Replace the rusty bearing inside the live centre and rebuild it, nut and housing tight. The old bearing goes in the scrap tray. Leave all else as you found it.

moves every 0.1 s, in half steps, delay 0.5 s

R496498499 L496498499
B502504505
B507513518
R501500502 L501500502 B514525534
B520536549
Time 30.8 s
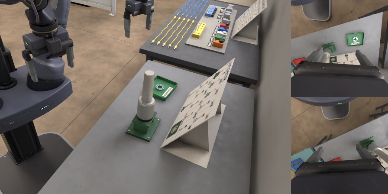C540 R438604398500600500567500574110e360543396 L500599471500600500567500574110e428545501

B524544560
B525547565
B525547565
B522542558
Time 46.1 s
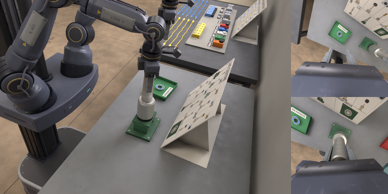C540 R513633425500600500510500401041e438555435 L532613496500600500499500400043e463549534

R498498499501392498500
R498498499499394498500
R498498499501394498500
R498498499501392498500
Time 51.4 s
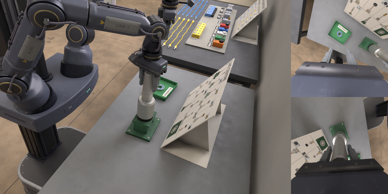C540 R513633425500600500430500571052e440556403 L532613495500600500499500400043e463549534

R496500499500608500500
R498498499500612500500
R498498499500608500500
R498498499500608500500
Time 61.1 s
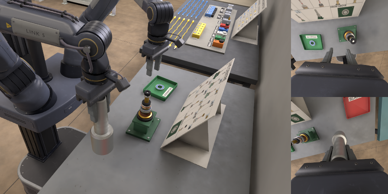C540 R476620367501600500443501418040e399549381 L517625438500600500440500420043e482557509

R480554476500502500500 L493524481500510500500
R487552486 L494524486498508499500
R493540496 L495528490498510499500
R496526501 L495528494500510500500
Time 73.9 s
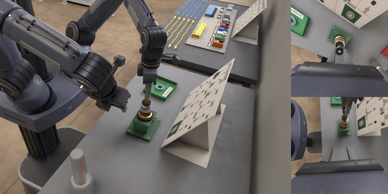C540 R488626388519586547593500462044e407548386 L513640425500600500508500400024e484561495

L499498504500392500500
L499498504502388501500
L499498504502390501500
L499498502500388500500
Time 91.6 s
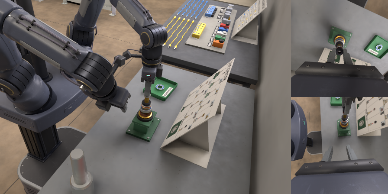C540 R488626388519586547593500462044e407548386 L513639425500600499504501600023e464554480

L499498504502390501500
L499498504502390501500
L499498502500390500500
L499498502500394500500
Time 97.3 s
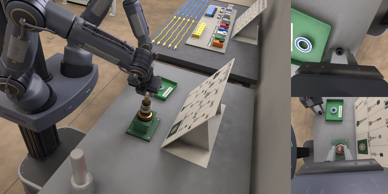C540 R514641426518587547593501462025e433554395 L509687505499600500402499521043e480556503

R498460499 L498428499498500499493
R490450493 L501418490494502500500
R479450486 L502422478489504501500
R462460472 L505428462487504502500
R446476462 L507438446484506506500
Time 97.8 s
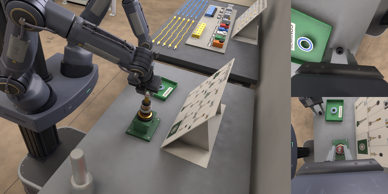C540 R514640426518587547593501462025e433554395 L509684505499600500402499521043e477554503

R439496458 L512450429482508505500
R441516460 L514460417477508506500
R445536461 L514464406475508507500
R446554462 L517466399473508507500
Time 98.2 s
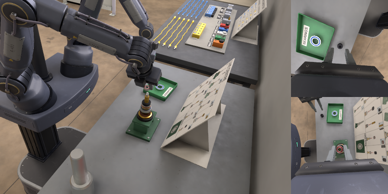C540 R512630425519586546593500462025e427551395 L510668503499600495403501523036e463546510

R452572465 L517466399473508507500
R454586466 L517464397474508509500
R457590469 L517466399477508508500
R458594471 L517466399479508507500
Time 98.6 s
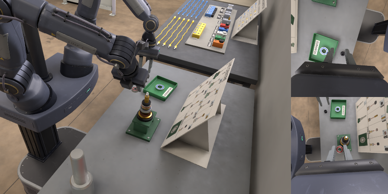C540 R500629416519586547593500462025e416548392 L512657488495598482404500528036e460545513

R464596475 L512468399484504504500
R471598479498500499500 L504474399489502503500
R477598485 L491486402
R482594491 L483498408
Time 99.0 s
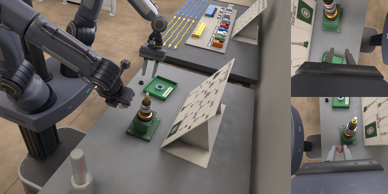C540 R490645409519586547593500462025e414549388 L516649466487593464406499534036e465547509

R489578495e539548459 L477514422
R494556498 L475526441
R498534499 L483530464498500499500
R500514500 L495524488
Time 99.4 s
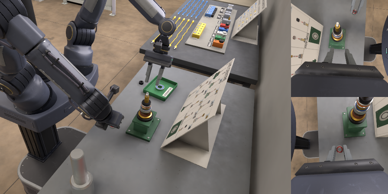C540 R483663403519586547593500462025e421555381 L518643446482588455407500537036e470550501

L498512501
R499500502 L497504503
hold
R499498502500500500519 L499498502500500500464
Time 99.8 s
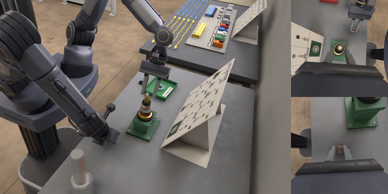C540 R480684401519586547593500462025e430565373 L513646425481587454407499538036e471553491

hold
hold
hold
hold
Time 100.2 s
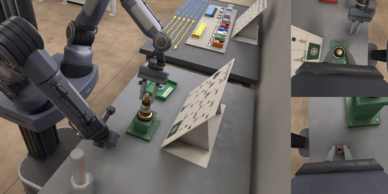C540 R480686401519587546593500462025e431566372 L513649424481587454407500538036e472554490

hold
hold
hold
hold
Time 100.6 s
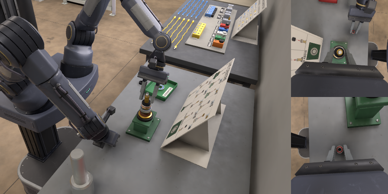C540 R480686401519586546593500462026e431566372 L513649424481587454407500538036e472554490

hold
R498492501 L498492499
R498484501 L498484499
R498468501 L498468501
R499454502500500500510 L499456502
R499442502 L498444501
R501438502 L499440502
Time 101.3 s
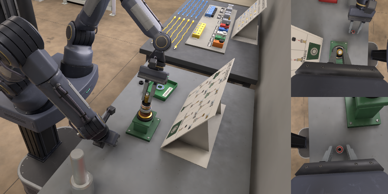C540 R480686401519586546593500462044e431566372 L513649424481587454407500538017e472554490

R507440504 L499440512
R513442506 L499446525
R519444507 L497460545
R524448509 L497476562
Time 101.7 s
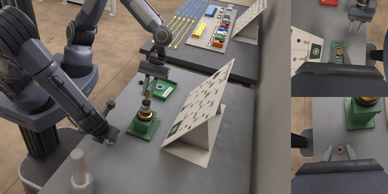C540 R480678401519587546593500462044e427562375 L513642424481587454407500538017e470552491

R532452511 L497494568
R538456513 L495512567
R547460516 L496534565
R555460518 L497552562
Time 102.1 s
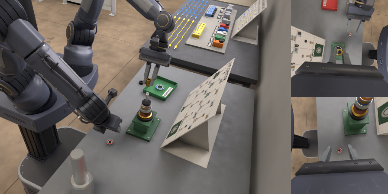C540 R481666402519587546593500462054e420555381 L513631426481587454407500538017e465549496

R556462522 L498572558e516506503
R553466526 L497586553
R548474528 L497592547
R543480533 L497596545
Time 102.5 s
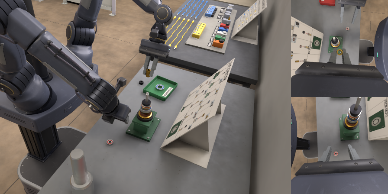C540 R490655404519587546593500462054e419552385 L513630442481587454407500538017e463546505

R535486537 L497600539
R530492542 L496602534
R524500546 L497600524
R521508552 L499596516
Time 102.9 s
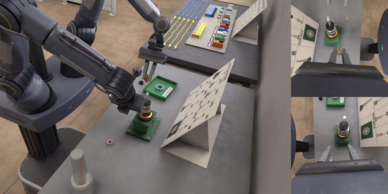C540 R502647409519587546593500462054e425553388 L513647454481587454408500538017e466548507

R516516544 L497578510
R511522534 L496556505
R505520520 L498532501
R500516508 L500516500
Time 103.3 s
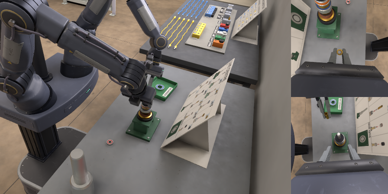C540 R509645416519587546593500462054e430554391 L512666461481586454408500538017e478554505

R499508502
R498502499
hold
R498498499500500500460 L498500501500500500519
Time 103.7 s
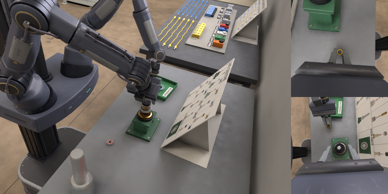C540 R514649426519587546593500462054e435556395 L512685463481587454408500538017e489564504

R498498499500500500460
R498498501500500500460
R498498501500500500460
R498498501500500500464
L498498499
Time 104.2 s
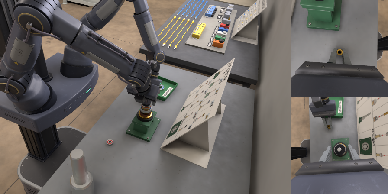C540 R514651426519587546593500462054e437557395 L513686463481587454407500538017e491565503

hold
L498498499
hold
hold
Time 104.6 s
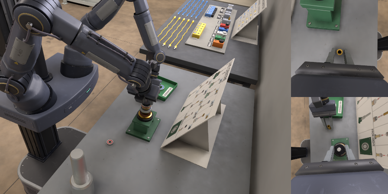C540 R514651426519587546593500462035e437557395 L513686463481587454407500538035e491565504

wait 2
R498490501 L498492499
R498480499 L498482499
R498464501 L498468501
R498450501 L498456501500500500524
R498438501 L498446499
R496434499 L501438498
R492436491 L502438494
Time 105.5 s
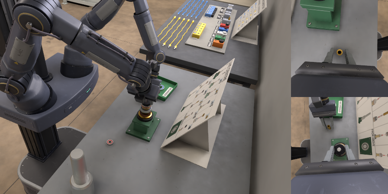C540 R514650426519587546593500462035e437556395 L513686463481587454407500538036e490565503

R489442480 L503440488
R480458461 L505444483
R472476446 L507448477
R469498443 L509452469
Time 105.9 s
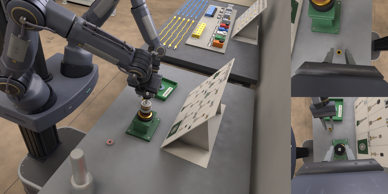C540 R514640426519587546593500462035e432554396 L512677463481587454407500538036e485559505

R470516444 L510458465
R471536448 L512460458
R473552450 L514462452
R475572455 L513466448
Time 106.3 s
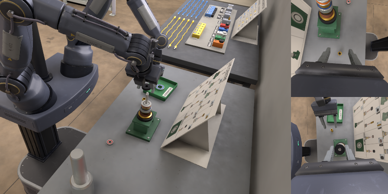C540 R511629422519587546593500462035e426551396 L513664461481587454407500538060e477554506

R478584460 L509470446
R479592463 L503478447
R481594465 L498482448e495504467
R483596472 L492490448
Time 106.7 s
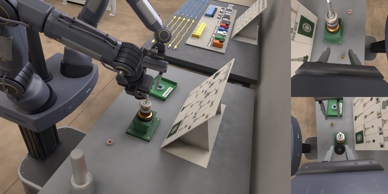C540 R505632410519587546593500462035e422550391 L516655453481587454407500538060e473552504

R486600477 L485496450
R490600483 L483504451
R491596487 L480512453
R495576494 L484520462
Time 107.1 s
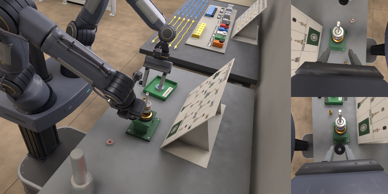C540 R500650401519586547593500462035e425554386 L518648442481587454407499538060e473552499

R496552499 L487524473
R498530499 L493522488
R500516500 L497516497
L499508502
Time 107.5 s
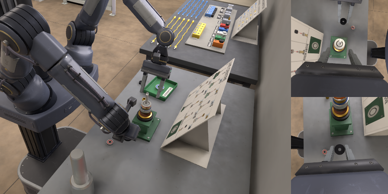C540 R498669396519586547593500462035e434563379 L516647432481587454408499538060e471553492

hold
hold
R498498501500500500519 L498498501500500500460
L498498501500500500460
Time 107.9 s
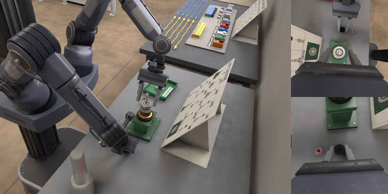C540 R497685394519587546593500462035e440571374 L513653424481587454408499538060e473555488

L498498501501500498460
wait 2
R499500502 L499500502500500500460
L499500502500500500490
L499500502500500500490
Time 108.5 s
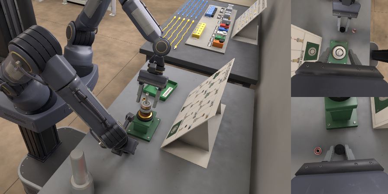C540 R497686394519587546593500462035e440571374 L513654424481587454407499538060e473556487

L499500502500500500490
hold
hold
hold
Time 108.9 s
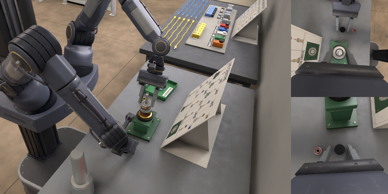C540 R497686394519587546593500462054e440571374 L513654424481587454407500538041e473555487

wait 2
R499492502 L498492501
R499484502 L498480501
R498472501 L499460502
R498462501 L499444502
R498452501 L498434501
R499442502 L499430502
R501440504 L504436509
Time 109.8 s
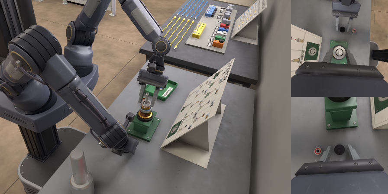C540 R497685394519586546593500462054e440571374 L513653424481587454407500538041e473555487

R502442507 L507444521
R505446512 L516460538
R508448515 L525474551
R511454520 L529494558
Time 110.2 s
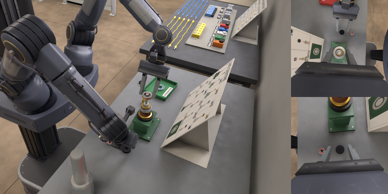C540 R497676394519587546593500462054e436566377 L513641424481587454407500538041e468552491

R514458525 L527514558
R515464529 L524532555
R520466533 L523548550
R523468542 L520566545
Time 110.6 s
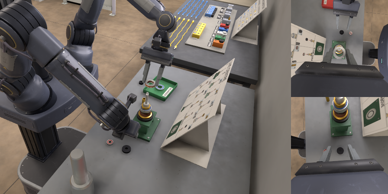C540 R498664396519587546593500462054e431560381 L516630430481587454407500538041e466549495

R525470549 L519582543
R525478551 L518588538
R521486550 L517592536e549534487
R521494552 L513598533e552540486
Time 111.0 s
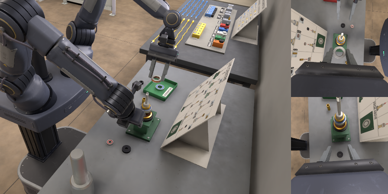C540 R501655401519587546593500462054e429557385 L522635441481587454407500538041e469550500

R521500552 L511598526e553546488
R519508549 L507598519e553550490
R514512544 L504592514e550552492
R509518534 L500574508e541544493
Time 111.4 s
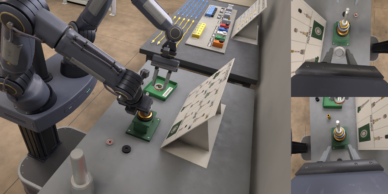C540 R507650412519587546593500462054e431555390 L527653450481587454408500538041e477555500

R506522523 L499552504e529534494
R501520511 L498530501
R499514504 L500516500
R498506499 L498504499
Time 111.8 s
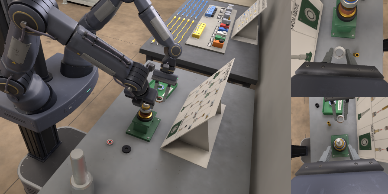C540 R512651421519587546593500462054e435556394 L529672455481587454408500538041e488564497

R498502499
hold
R498498499500500500460 L498500499500500500519
R498498499500500500460
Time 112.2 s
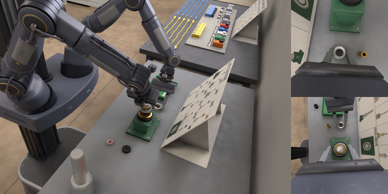C540 R514655426519587546593500462054e439558396 L530686456481587454407500538041e495572496

R498498499500500500460
hold
hold
R498498501500500500460
hold
